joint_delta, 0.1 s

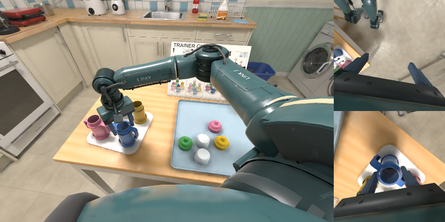R joints 86 24 -96 91 -93 83 -119, 470 -71 102, -1 0 -100, -11 99 0, 63. L joints 21 109 14 123 -54 108 -142, 262 361 372, 0 0 -100, 0 100 0, 110. Torso joints 345. Base. Head -32 45. Camera 98 -43 525, 60 -37 -71, -53 -85 0

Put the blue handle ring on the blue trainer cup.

R488498493496488488500491 B500500500
